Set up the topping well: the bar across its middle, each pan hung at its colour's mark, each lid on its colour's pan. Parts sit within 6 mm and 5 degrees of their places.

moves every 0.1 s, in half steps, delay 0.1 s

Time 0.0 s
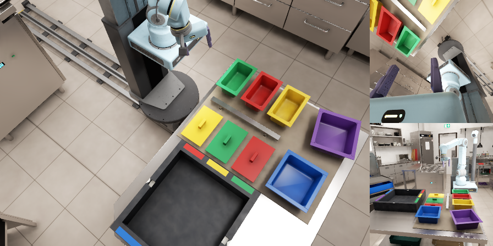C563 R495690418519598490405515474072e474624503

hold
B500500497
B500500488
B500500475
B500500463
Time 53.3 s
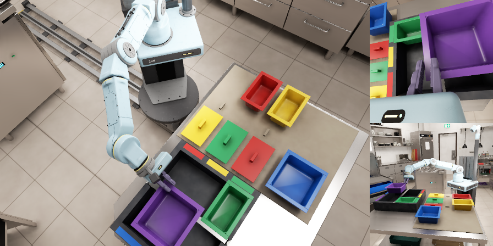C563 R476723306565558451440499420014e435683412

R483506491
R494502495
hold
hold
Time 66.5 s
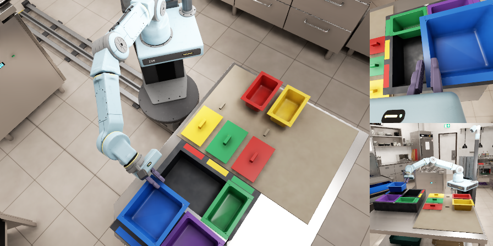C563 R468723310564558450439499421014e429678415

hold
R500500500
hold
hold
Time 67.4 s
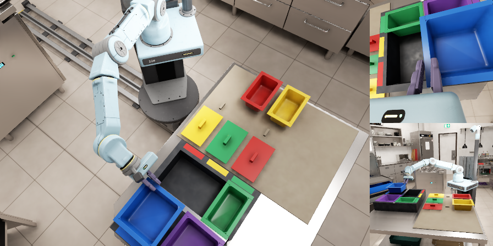C563 R464729309564558450438500421014e427685414

R498568501e484540490
R500558500e488534495
R500538500e496524495
R500522500
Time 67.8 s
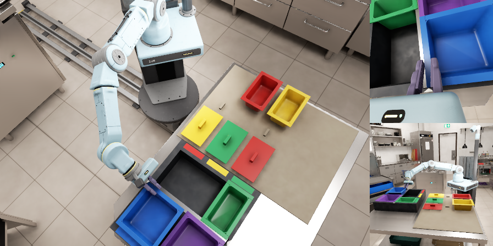C563 R464741308564558450438500421014e424691412

R500510500
hold
R500500500
hold
R500500500500500500510
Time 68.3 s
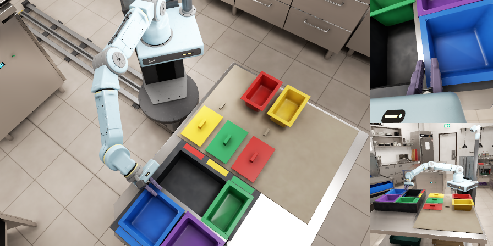C563 R464745308564558450438500421014e424693412

R500498500500500500509
hold
R500500500
hold
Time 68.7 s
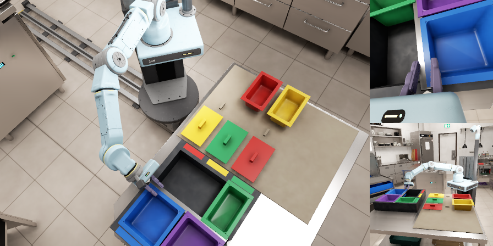C563 R464744308564558450438500421023e424693412

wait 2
R502486499
R504474501
R519472513
R535478527
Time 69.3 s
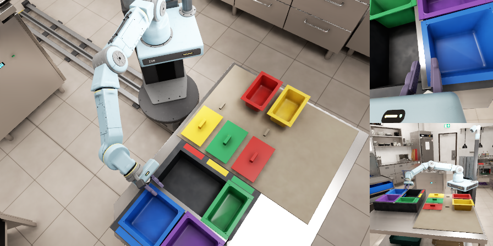C563 R464742308564558450438500421023e425691412

R554476542501500502500
R569474554
R580480564503500503500
R582490565
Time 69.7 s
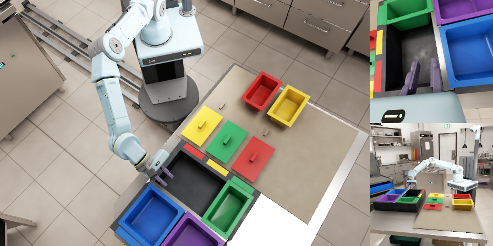C563 R475736317564559450438500421023e424678416

R587498566
R585500566502500501500
R587500566
R586500564501498504503
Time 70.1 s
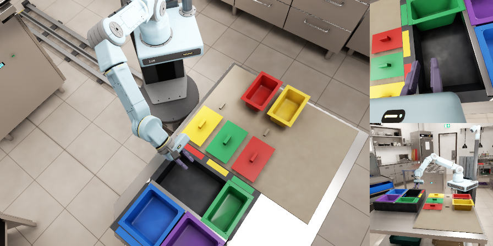C563 R496735333563561451438500421023e430665421

R584502564
R587500566502500501500
R584502564502500501500
R587502566503500503500
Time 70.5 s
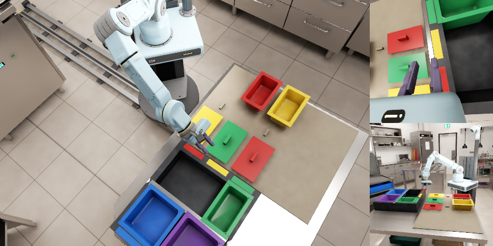C563 R512735346562562452439500421026e436661423

R584500564
R587500566
R584500564502500501500
R585500566e574476517
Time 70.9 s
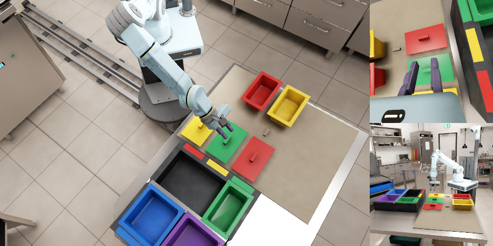C563 R531736360561563453439500421026e447656424

R587500566501498504500e579476520
R587500566501498504503e577482521
R584500564e578484524
R584500564502500501500e580486528
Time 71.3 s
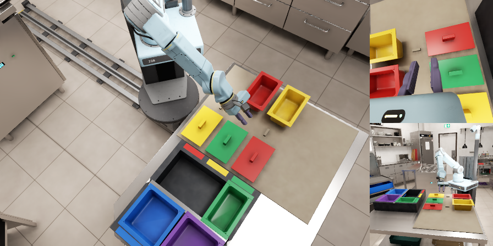C563 R552736376560566454439500420029e467651429

R587500566502500501500
R587500566
R585500566501500502500
R585500566501500504500
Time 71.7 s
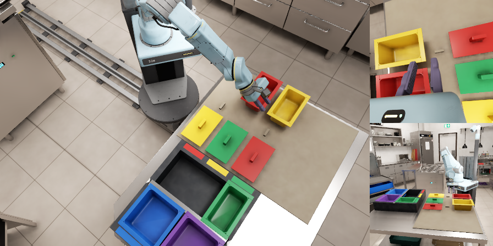C563 R568736389559567455439500421029e480649434

R585500566
R585500566502500501500
R579504560502500501500
R574506557501498502500
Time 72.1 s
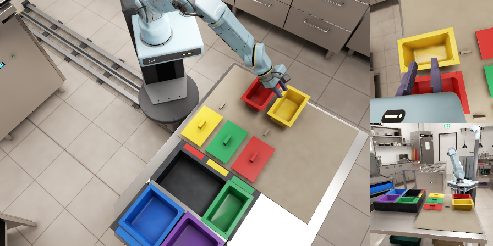C563 R586736403558568456439500421029e498648445

R554508540
R535508525
R516506512
R506502505
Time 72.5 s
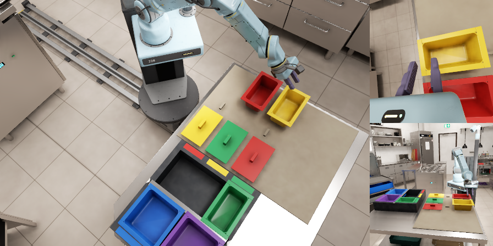C563 R599738412558569456440500420029e510651452

hold
hold
hold
R509514502502500501500
R519528501
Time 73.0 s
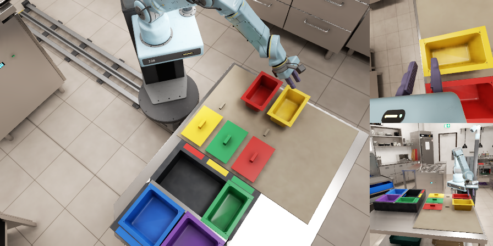C563 R599739413558569456440500420029e510652452

R527542500
R528546496
R524540495
R516530497500500500471
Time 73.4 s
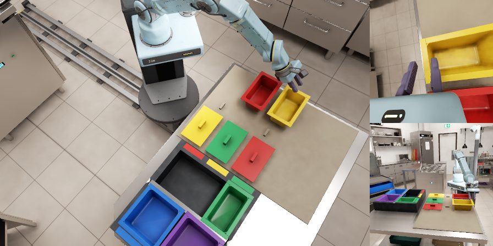C563 R604746413557570457440501420029e515658451

R508516500
R506504505
hold
R501500502
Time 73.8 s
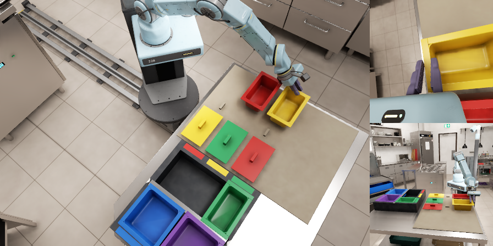C563 R607750413557570457440501420015e518662450

hold
hold
R497484497
R491466490
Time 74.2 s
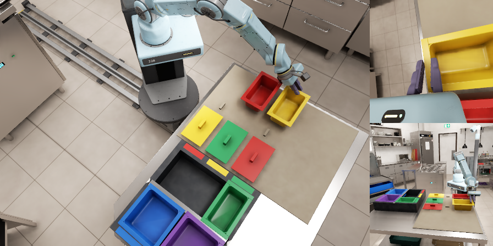C563 R607750413557570457440500420014e518662450

R474460475
R457468461
R441466445
R431458437
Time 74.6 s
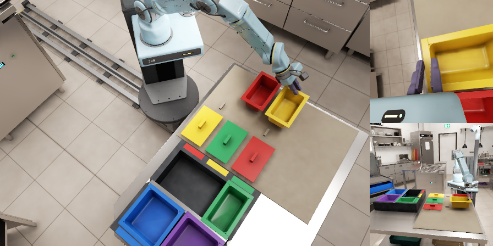C563 R600743406557570457440501420014e510654449

R425454431
R427456432
R427456432
R427456432500500500500
